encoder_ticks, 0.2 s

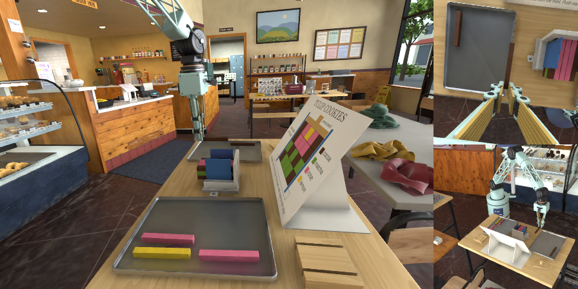R joints -30 39 89 0 51 65, 762 425 122, 2 1 -100, -57 -82 -2, 12. Torso joints 58. Base. Camera 489 -356 367, 38 86 -33, 90 -42 -5
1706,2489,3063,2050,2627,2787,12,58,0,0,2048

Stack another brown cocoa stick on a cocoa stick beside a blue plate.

1728,2452,3115,2050,2623,2760,10,58,0,0,2048
